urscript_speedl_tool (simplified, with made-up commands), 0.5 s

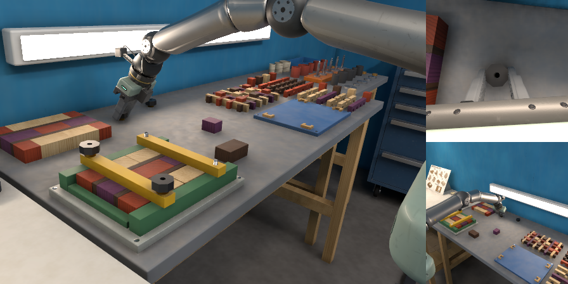R -231 330 963, -45 87 21, 41 0 91, 32. Base. Camera 351, 3 38 92, 100 -7 0

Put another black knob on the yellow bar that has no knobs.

speedl(in_tool([-0.041, -0.084, -0.189, 0.47, 0.00, -0.81]), a=5)
rq_move(254)
set_base([0.000, 0.000, 0.000])
